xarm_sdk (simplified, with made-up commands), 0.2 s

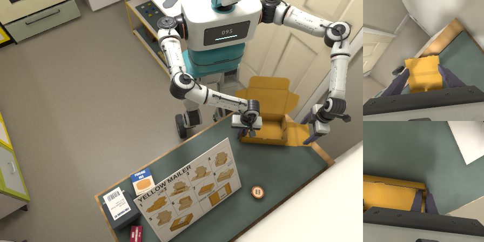R 481 8 828, 0 0 -100, -34 -94 0, 9. L 548 312 848, -6 -4 -100, 94 -34 -4, 97. Base. Camera 944 -375 1961, -48 9 -87, 24 97 -3
right.set_servo_cartesian([481.0, 8.4, 828.2, -180.0, 0.0, -19.6])
right.set_gripper_position(62)
left.set_servo_cartesian([548.3, 311.8, 847.6, -177.5, 3.4, 70.5])
left.set_gripper_position(644)
base.move(0.0, 0.0, 0.0)

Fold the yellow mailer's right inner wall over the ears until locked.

right.set_servo_cartesian([480.6, 8.4, 825.6, -180.1, 0.0, -19.6])
right.set_gripper_position(53)
left.set_servo_cartesian([554.8, 327.8, 845.6, -176.8, 0.1, 70.5])
left.set_gripper_position(838)
base.move(0.0, 0.1, 0.0)
